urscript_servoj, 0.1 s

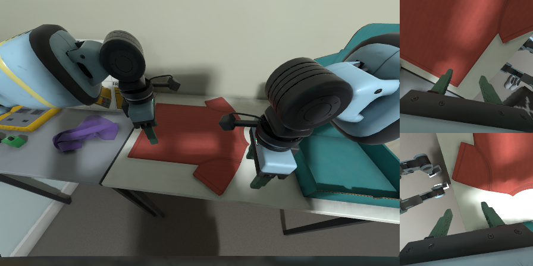R joints 140 39 -92 130 104 -89 7, 380 -132 122, -1 -1 -100, 99 -11 -1, 67. L joints 132 35 -86 105 97 -96 -6, 501 140 126, 0 0 -100, -97 -23 0, 62. Torso joints 278. Base. Head 0 49. Camera 231 0 426, 66 0 -75, 0 -100 0
servoj([2.4352, 0.6789, -1.6087, 2.2625, 1.8087, -1.5462, 0.1171]) # right
rq_move(99) # right
servoj([2.2996, 0.6107, -1.5079, 1.8398, 1.6944, -1.6710, -0.0986]) # left
rq_move(111) # left
set_torso([0.278])
set_base([0.000, 0.000, 0.0000])
set_head([-0.0004, 0.8499])

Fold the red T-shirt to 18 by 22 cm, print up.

servoj([2.4110, 0.6413, -1.6201, 2.2541, 1.7775, -1.5309, 0.1095]) # right
rq_move(109) # right
servoj([2.2744, 0.6518, -1.5087, 1.8620, 1.6674, -1.6703, -0.2773]) # left
rq_move(122) # left
